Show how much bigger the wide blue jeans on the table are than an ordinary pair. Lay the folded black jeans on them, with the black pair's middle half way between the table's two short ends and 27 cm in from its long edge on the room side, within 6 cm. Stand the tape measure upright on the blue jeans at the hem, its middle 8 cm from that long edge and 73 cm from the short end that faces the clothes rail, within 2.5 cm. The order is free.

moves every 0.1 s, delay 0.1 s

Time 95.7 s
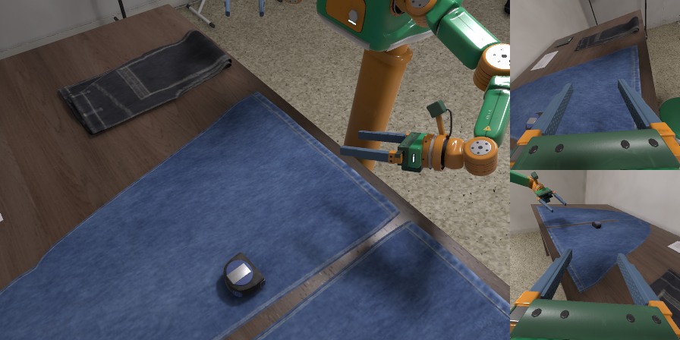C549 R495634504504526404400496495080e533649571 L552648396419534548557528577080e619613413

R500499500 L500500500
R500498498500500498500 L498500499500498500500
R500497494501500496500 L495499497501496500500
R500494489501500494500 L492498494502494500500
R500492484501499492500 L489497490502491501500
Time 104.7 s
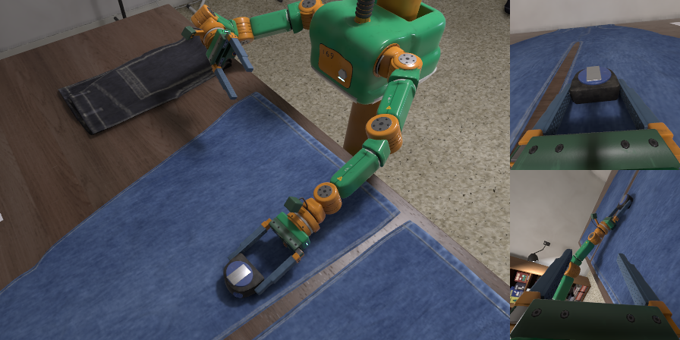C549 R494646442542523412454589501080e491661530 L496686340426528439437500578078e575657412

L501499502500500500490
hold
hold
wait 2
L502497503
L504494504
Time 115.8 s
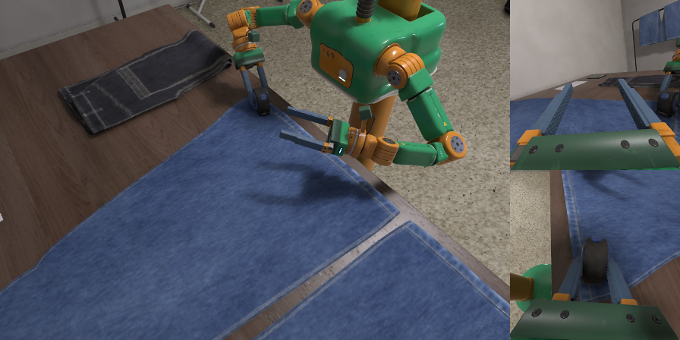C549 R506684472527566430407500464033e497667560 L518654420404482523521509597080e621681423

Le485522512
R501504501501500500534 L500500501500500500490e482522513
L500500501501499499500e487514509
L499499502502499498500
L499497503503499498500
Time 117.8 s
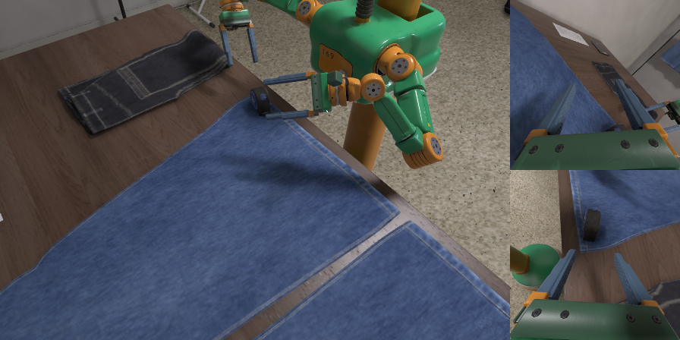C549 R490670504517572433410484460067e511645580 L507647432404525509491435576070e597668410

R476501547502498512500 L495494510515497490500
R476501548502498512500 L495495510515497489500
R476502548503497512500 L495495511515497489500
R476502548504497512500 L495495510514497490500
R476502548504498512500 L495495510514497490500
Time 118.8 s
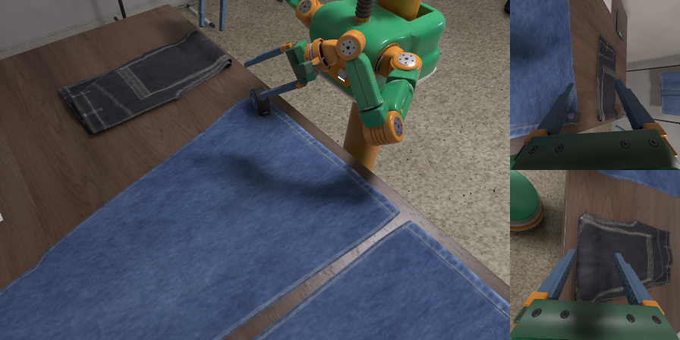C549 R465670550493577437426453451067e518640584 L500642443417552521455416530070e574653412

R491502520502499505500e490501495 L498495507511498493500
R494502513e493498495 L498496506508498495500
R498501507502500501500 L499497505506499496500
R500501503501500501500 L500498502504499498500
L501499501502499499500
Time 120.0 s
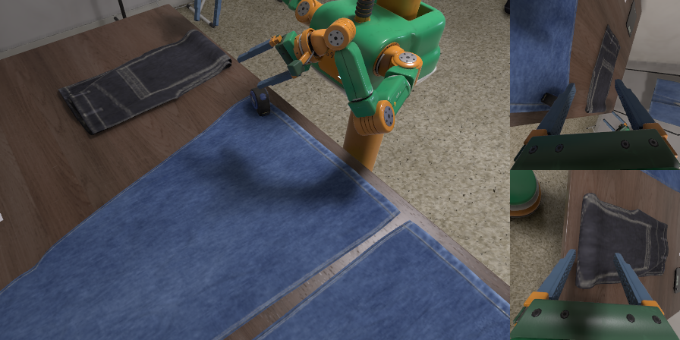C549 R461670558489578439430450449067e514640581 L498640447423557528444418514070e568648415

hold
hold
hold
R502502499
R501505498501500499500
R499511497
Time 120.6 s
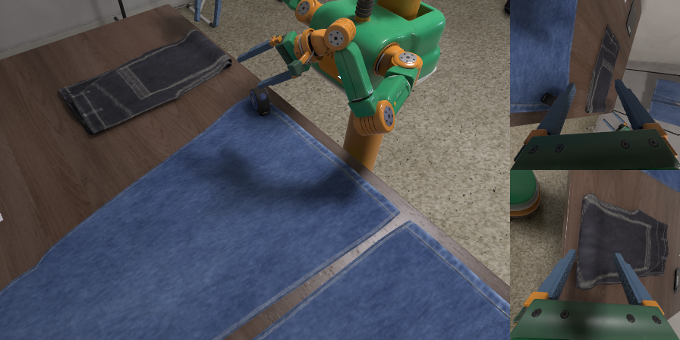C549 R461671557489578439430450449067e515640582 L498640447423557527444418514070e568648415

R498516496502500498500
R497520496502500497500
R496522496502500497500
R497521496502500498500
R498517496502501498500
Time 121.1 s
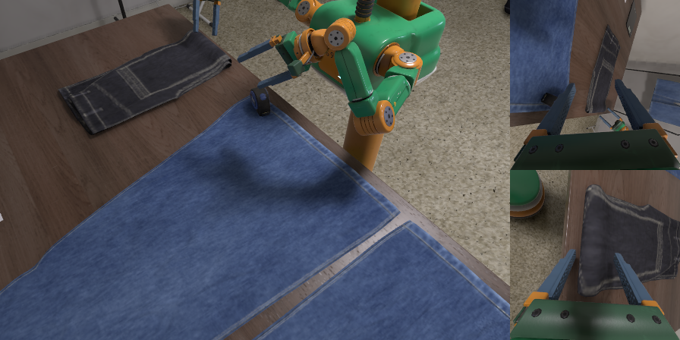C549 R459680555493580441428455447067e512643581 L498640447423557527444418514070e568648415

R499512497
R500508498501500499460
R500504499501500500460
R500502499501500500460
R500502499500500500460
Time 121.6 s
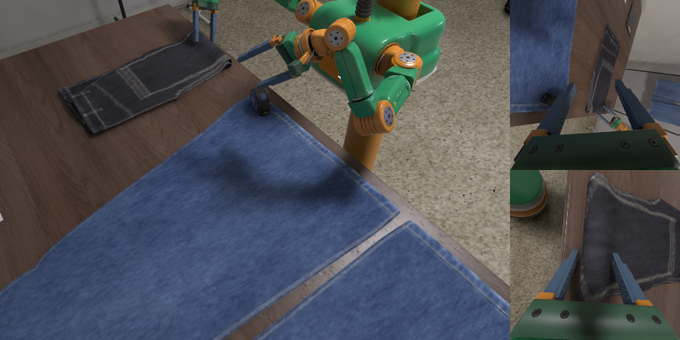C549 R458686554494582443427458447046e511645580 L498640447423557527444418514070e568648415

R500504499500500500490
R500505499500500500490
R499506499500500500490
R499506498501500500490
R499506498501501500490
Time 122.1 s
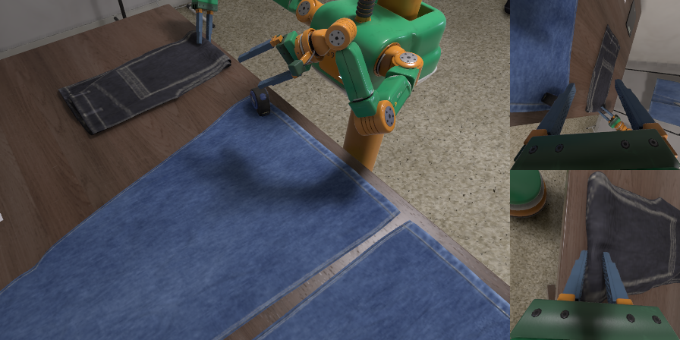C549 R457687554494581442427457447026e510646579 L499640447423557528444418514070e568648415

hold
hold
R499506499
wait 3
Re496509498
Re496510498
Re496511497
Re495512497
Re496510497
Re496510497
Re496510497
Re496510497
R499505499
R499502497500500499500e497508499
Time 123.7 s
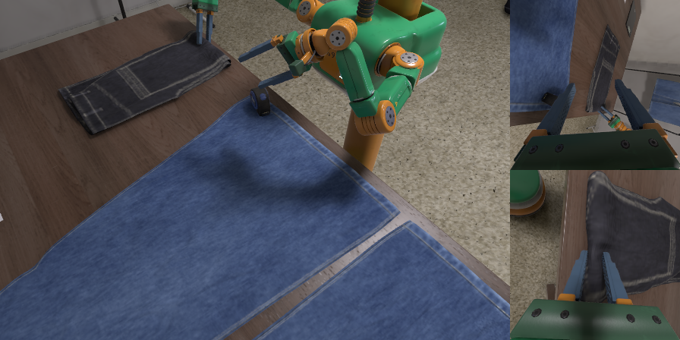C549 R457687553493582443428456447025e511646580 L499640447423557528444418514070e568648415

R499497495499501500500
R499489492498502501500e503500503
R500481490498502503500e504499504
R501472486496502505491e505500505
R502465483495503506491e505501505
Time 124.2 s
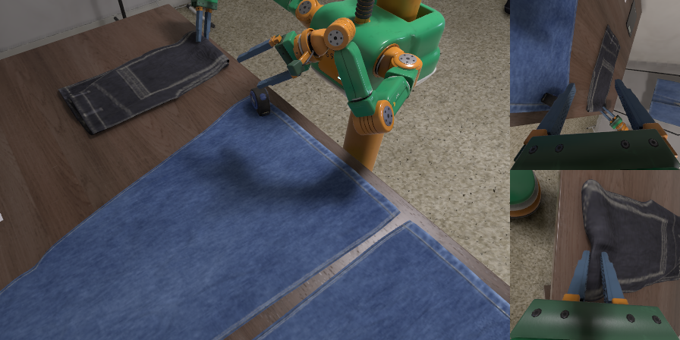C549 R456682550489580441428453450018e513647581 L498640447423558527444418514070e568648416

R503460481494504506492e502503503
R503458479493504506493e499503501
R504460476494505506493e500502501
R506465473495506505493e501501501
R509471470495507504500e502501502
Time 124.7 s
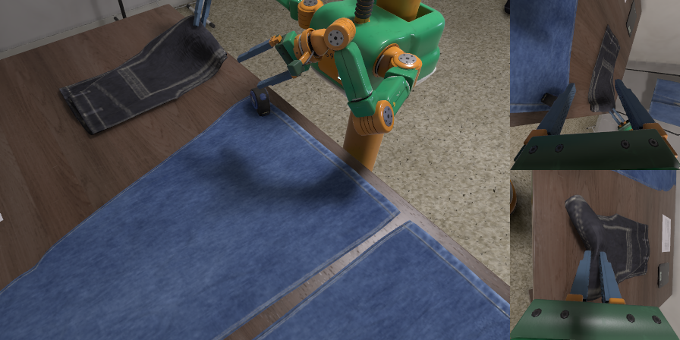C549 R457661538475572436430441461013e514647582 L498640447423557527444418514070e568648415

R512477466495508503500
R514484463496509502500
R516489460497509500500
R517492458498509499500
R518493457498510499500
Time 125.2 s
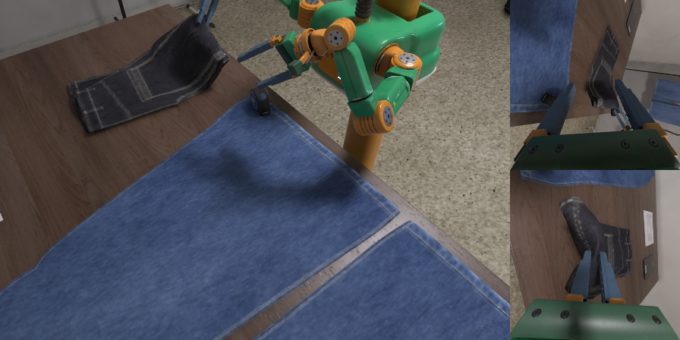C549 R463652521462568438427436475013e513647582 L498640447423557527444418514070e568648415

R518494457498510499500
R518495457498510499500e474491473
R518494457498510499500e473486466
R519494457498510499500e474482458
R519495456499510499500
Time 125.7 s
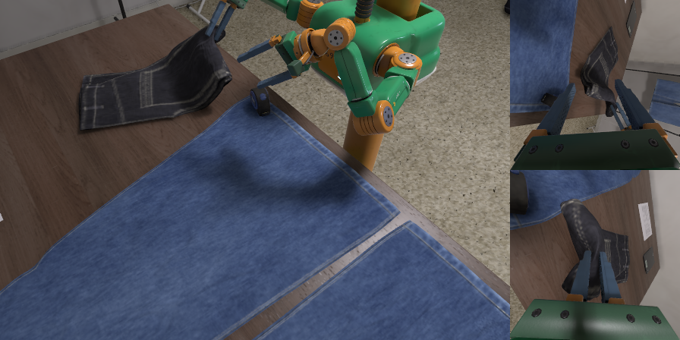C549 R471649499450568446423437491013e500643568 L498640447423557527444418514070e568648415

R519494457499510499500e485476450
R519494457498510499500e496469454
R519494458498510499500e504467458
R518495462498510499500e510469461
R516496466498508499500e514474465
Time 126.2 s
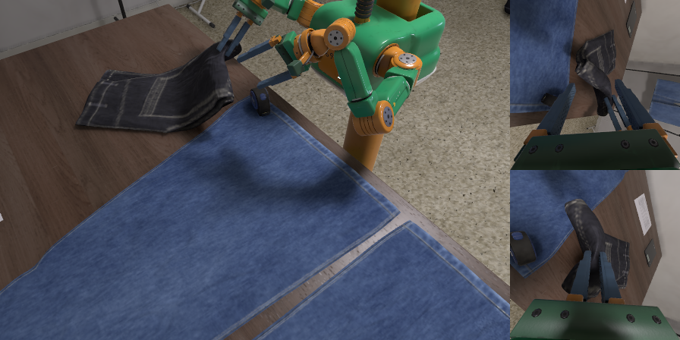C549 R482646474440568458422438509013e496624537 L498640447423557527444418514070e568648415

R513496472499506500500e513481470
R511497478499505500500e512487476
R508498485499504499500e509491484
R505498491499502499500e506494492
R503498496
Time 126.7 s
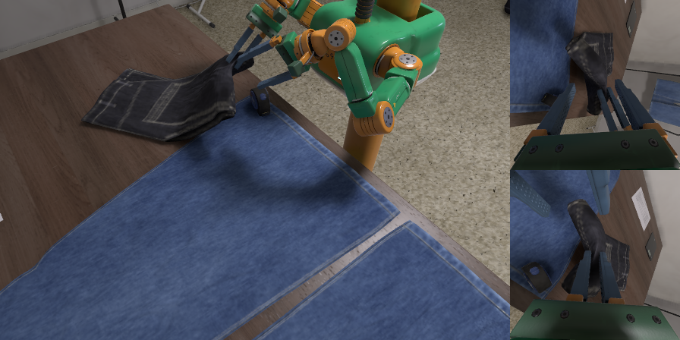C549 R487645462436568464423438518013e502617527 L498640446423557527444418514070e568648415

hold
hold
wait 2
R501499501
R501499502
hold
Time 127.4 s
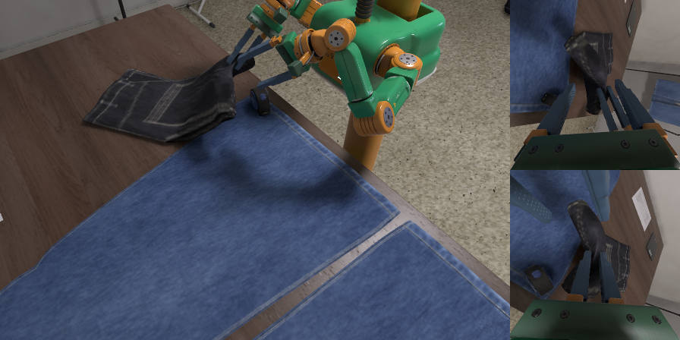C549 R487645461437569464423439519013e503616526 L498640446423557528444418514070e568648415

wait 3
L501500501
L499501502
L496504503
L492507504
L488510506
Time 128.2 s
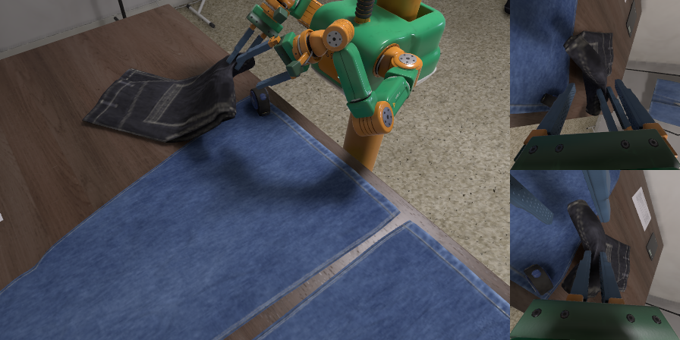C549 R487645461437569464423439519013e503616526 L497641447423557528444418514070e568648416

L484513507
L481514508
L481515509
L481515508
L483512507
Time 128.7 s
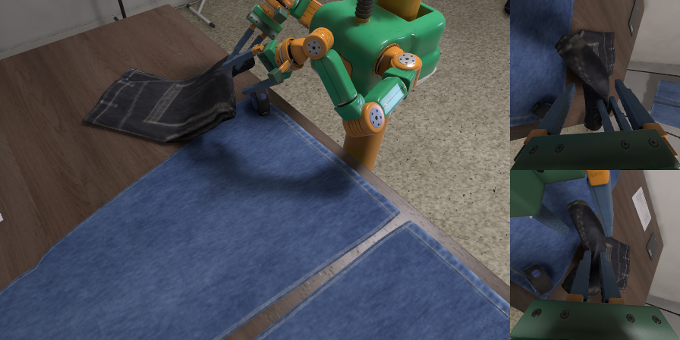C549 R487645461437569464423439519013e503616526 L487649451423558528444418514070e562653420

R502499500 L486511506
L490508505
L494504503
hold
L501500501
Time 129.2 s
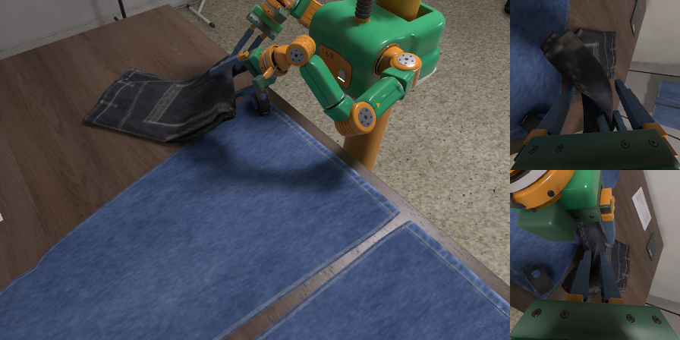C549 R487645461437569464423439519013e503616526 L480654453423558528444418514070e560654422

L502500501500500501460
L502500500500500500460
L501499500500500500460
R501499501499500501500 L501499501500500500490
L502500500500500500491
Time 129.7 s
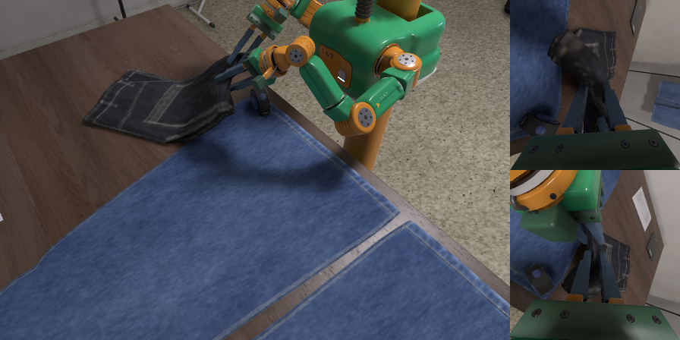C549 R487645461437569464423439518014e503616526 L480654453423557528444418514019e560654422

L502500500500500500490
L501500500500500501490
L501500500500500501491
L502500500500500500491
L502501500500500500494
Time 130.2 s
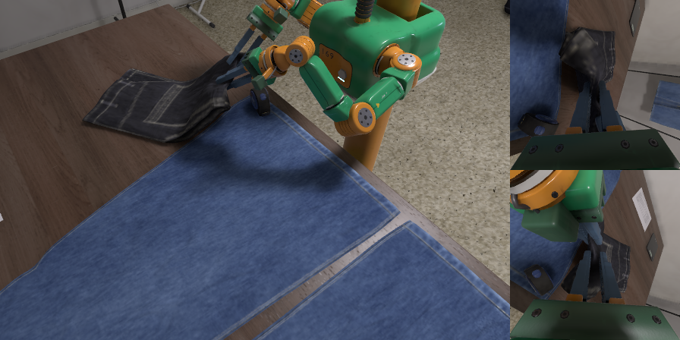C549 R487645461437569464423439518014e503617526 L480653453423557528444418513012e560654422

L502501500499501500494
L503501500499501500495
R500496501499501501495 L503502499500500500495
R499496501499501501495 L503502499500500501495
R499496501499501502495
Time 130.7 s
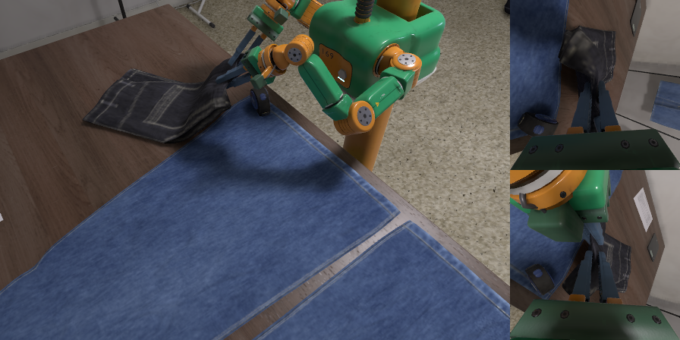C549 R488646461438569464422439518010e503617526 L480653453423558528444418513010e559654422

hold
hold
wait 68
R499496501499502501536
hold
hold
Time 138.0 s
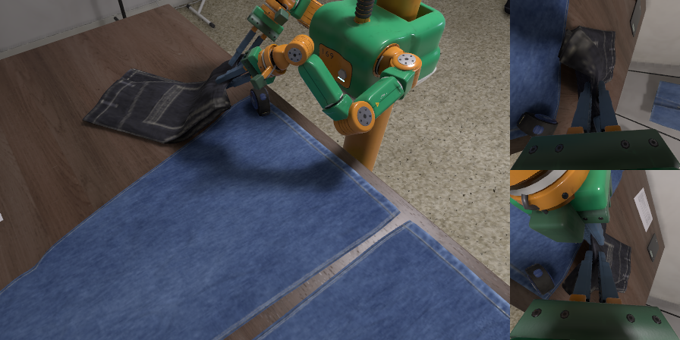C549 R487646461437569464423439517014e503617526 L480653453423558528444418513010e559654422

hold
R501500501
hold
R502499501
R504497502
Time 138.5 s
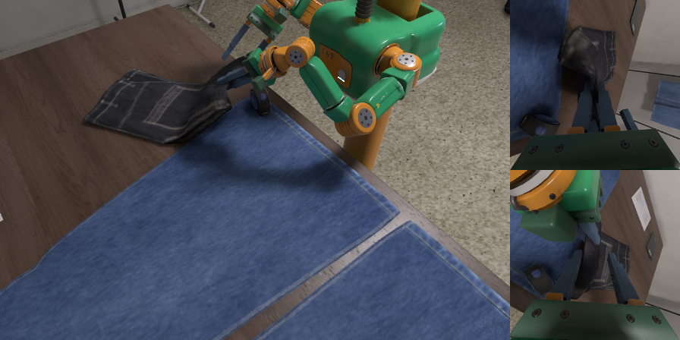C549 R487645461436568464423438519045e503616526 L480654453423557528444418514009e560655422

R507494504 L502498499
R511489506e507491505 L503497496
R513486510500499500500e509488511 L505496492
R511486516500497500500 L507494485499500500500
R505488523500495500500 L508492478
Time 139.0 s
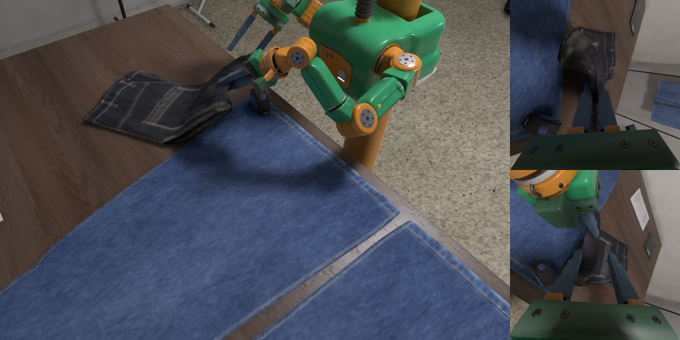C549 R491640465437568463423439518045e506613529 L481653451423557528444418514009e561655421

R498492529500493499500 L510490471498499501500
R492495533500492499500 L513488464
R489497536500491499500 L516487459498499500500
R488498538501490499500 L518489457497499500500
R487498539501489499500 L520493458497500500500
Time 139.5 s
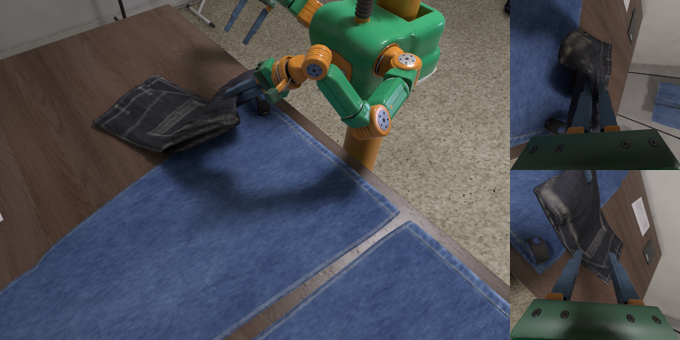C549 R488636481445569453420440507045e502618547 L487648432423557527445418516009e567651416

R487498538501489499500 L522497460497500499500
R487499538501490499500 L525502462497500498500
R487499537501491499500 L528507463497501497500
R488498534501492500500 L531512464497501496500
R491499528501493500500 L532515466496501496500
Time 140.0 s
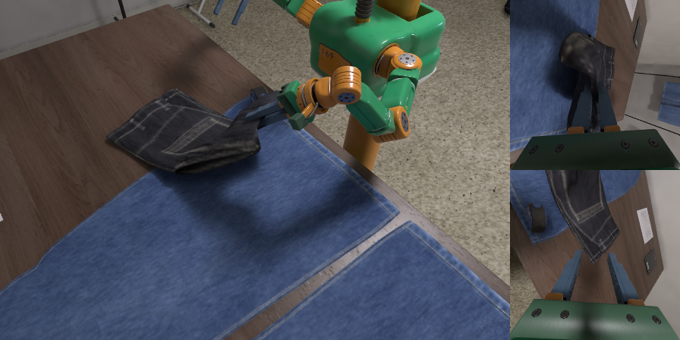C549 R480635503458570442419442489045e503634568 L502650409426562526442421522009e578649411

R494500519501495500500 L532517467496501496500
R497500511501497500500 L532518469497501496500
R499500505 L531519472497501496500
L530520474497501495500
R501500501 L528521476497500496500
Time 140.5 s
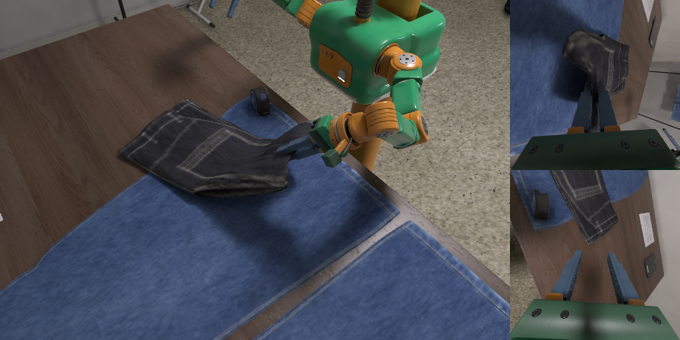C549 R478635509461570440420443484045e504636571 L517659395430567526439425527009e586650408

L527522478497500496500
L526523480497500496500
L525524482496500496500
L525524482496499496500
L525523482497499496500
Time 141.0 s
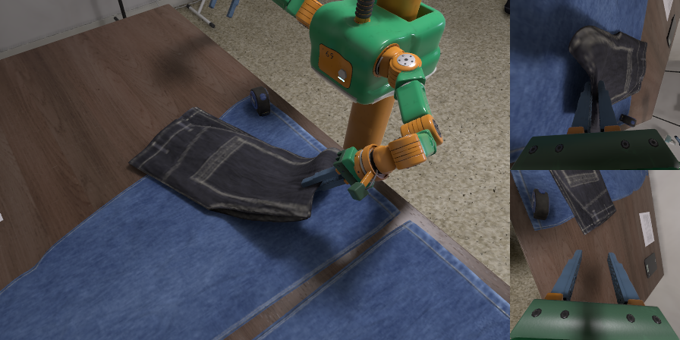C549 R477635509461571441420443484045e504636571 L532673383435572523434431531009e595654407

L523521483
L520519485497500497500
L517516488
L514512491498499497500
L511508493498499497500
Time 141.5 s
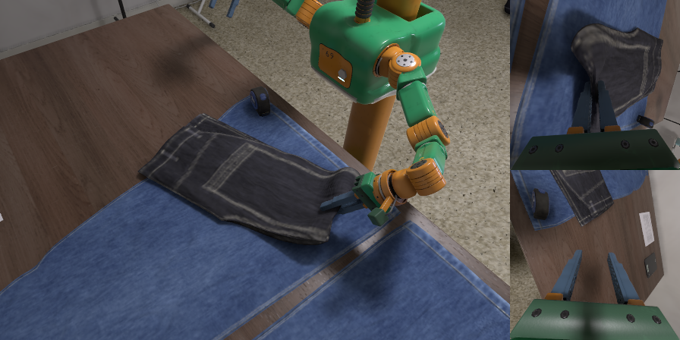C549 R477635509461571441420443484045e504636571 L541682376437574522433433533010e598654407

L508506495
hold
hold
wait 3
R502498497
hold
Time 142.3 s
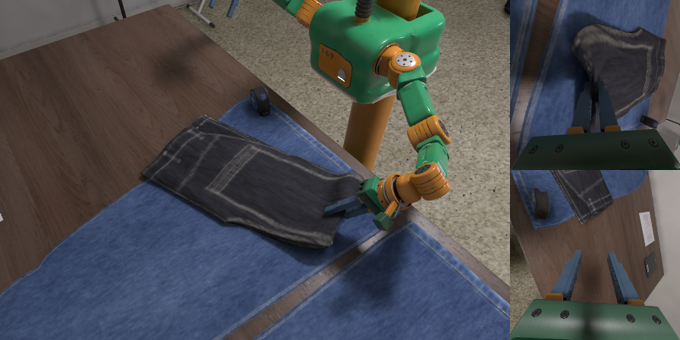C549 R477635509461570441420443484045e504636571 L543683375437575521433434533010e598655407

hold
hold
hold
L503503498499499497530
hold
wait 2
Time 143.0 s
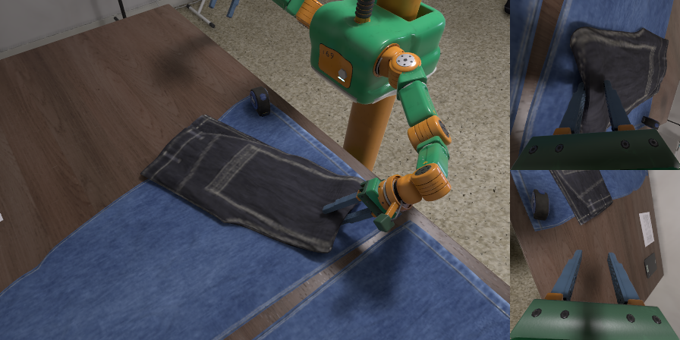C549 R478635508461571441420442484045e504636570 L544684374438576520431435533040e598654407

L499498502
L500496502
L503493500
R501500500 L508489498
L511485497
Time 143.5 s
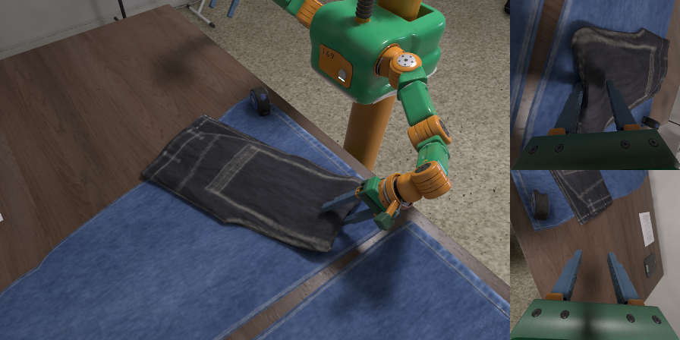C549 R478635508461571441420442484045e504636570 L544683374439576520431436533040e598653407

R501500501 L514480497
L515477498500500500540
L516474501
L516471505
L517469508
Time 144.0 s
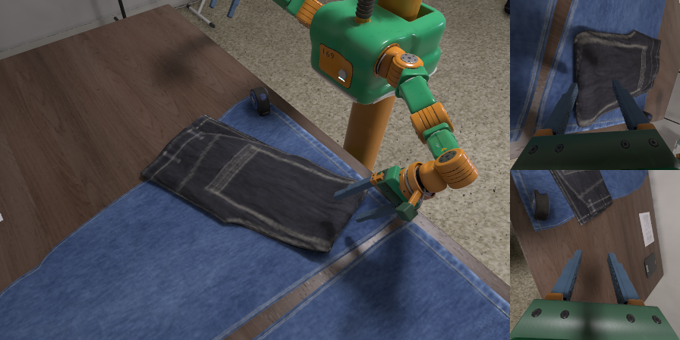C549 R478635508461571441420442484045e504636570 L552670373438576520431435533080e597641408

L517469511
L515472512500501500500
L513476512
L511479510
L509485507e501483507
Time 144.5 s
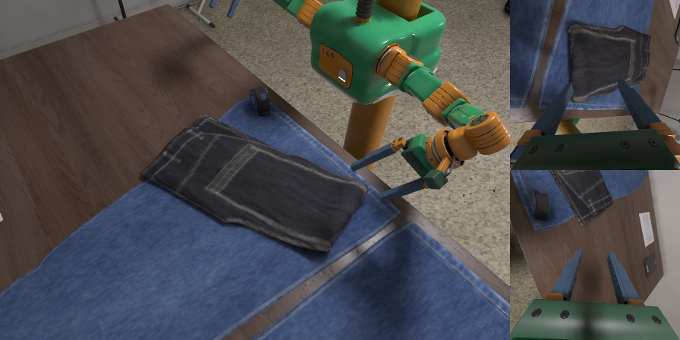C549 R478635508461571441420442484045e504636570 L559656377439576520431436534080e602633411

L506490505e498487505
Le499494502
hold
L501501501
hold
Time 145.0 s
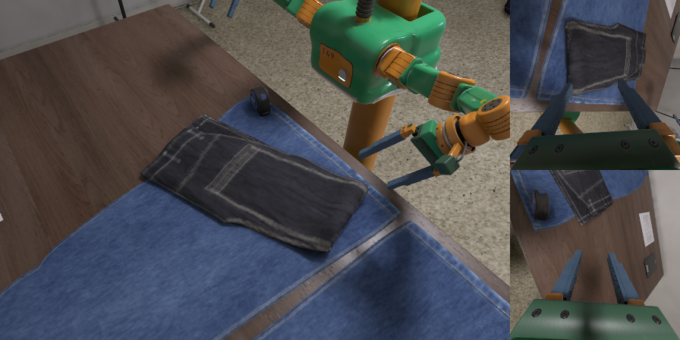C549 R478635508461571441420442484045e504636570 L562651379438576520431435534080e602628413

hold
hold
hold
L500501501
hold
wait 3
